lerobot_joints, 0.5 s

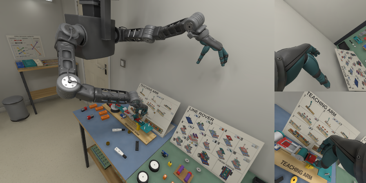R joints 45 35 -78 89 72 -41 -30, 470 -46 1000, 0 0 -100, 26 97 0, 32, tips 15 24 124, 24 70 125, 6 71 126, -10 40 66. L joints 95 -7 -63 27 34 -73 28, 790 54 1452, 14 25 -96, -99 2 -14, 96, tips 15 12 123, 21 -106 124, 4 -106 125, -13 -107 122. Torso joints 623. Base. Camera 771 -719 1591, -40 78 -47, 86 50 10
{"right_j1.pos": 44.9, "right_j2.pos": 35.2, "right_j3.pos": -77.5, "right_j4.pos": 89.2, "right_j5.pos": 72.2, "right_j6.pos": -41.4, "right_j7.pos": -30.4, "right_grip.pos": 33, "right_thumb_x.pos": 15.0, "right_thumb_y.pos": 23.7, "right_thumb_z.pos": 124.2, "right_index_x.pos": 23.7, "right_index_y.pos": 70.2, "right_index_z.pos": 125.2, "right_middle_x.pos": 6.2, "right_middle_y.pos": 70.5, "right_middle_z.pos": 125.6, "right_ring_x.pos": -9.9, "right_ring_y.pos": 40.2, "right_ring_z.pos": 66.3, "left_j1.pos": 95.2, "left_j2.pos": -7.1, "left_j3.pos": -63.1, "left_j4.pos": 27.3, "left_j5.pos": 34.3, "left_j6.pos": -73.5, "left_j7.pos": 27.5, "left_grip.pos": 100, "left_thumb_x.pos": 15.0, "left_thumb_y.pos": 12.0, "left_thumb_z.pos": 123.1, "left_index_x.pos": 21.1, "left_index_y.pos": -105.7, "left_index_z.pos": 124.2, "left_middle_x.pos": 4.0, "left_middle_y.pos": -106.2, "left_middle_z.pos": 125.3, "left_ring_x.pos": -12.5, "left_ring_y.pos": -106.9, "left_ring_z.pos": 121.5, "t1.pos": 623.4, "forward.pos": 0.0, "left.pos": 0.0, "turn_left.pos": 0.0}

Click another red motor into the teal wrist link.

{"right_j1.pos": 42.7, "right_j2.pos": 33.5, "right_j3.pos": -78.2, "right_j4.pos": 85.9, "right_j5.pos": 71.6, "right_j6.pos": -38.9, "right_j7.pos": -32.3, "right_grip.pos": 33, "right_thumb_x.pos": 15.1, "right_thumb_y.pos": 23.7, "right_thumb_z.pos": 124.2, "right_index_x.pos": 23.7, "right_index_y.pos": 70.4, "right_index_z.pos": 125.2, "right_middle_x.pos": 6.1, "right_middle_y.pos": 71.1, "right_middle_z.pos": 125.1, "right_ring_x.pos": -9.9, "right_ring_y.pos": 41.0, "right_ring_z.pos": 65.8, "left_j1.pos": 95.2, "left_j2.pos": -7.1, "left_j3.pos": -63.1, "left_j4.pos": 27.3, "left_j5.pos": 34.3, "left_j6.pos": -73.4, "left_j7.pos": 27.5, "left_grip.pos": 100, "left_thumb_x.pos": 15.0, "left_thumb_y.pos": 11.9, "left_thumb_z.pos": 123.1, "left_index_x.pos": 21.1, "left_index_y.pos": -105.6, "left_index_z.pos": 124.2, "left_middle_x.pos": 4.0, "left_middle_y.pos": -106.2, "left_middle_z.pos": 125.3, "left_ring_x.pos": -12.6, "left_ring_y.pos": -106.9, "left_ring_z.pos": 121.5, "t1.pos": 623.4, "forward.pos": 0.0, "left.pos": 0.0, "turn_left.pos": 0.0}
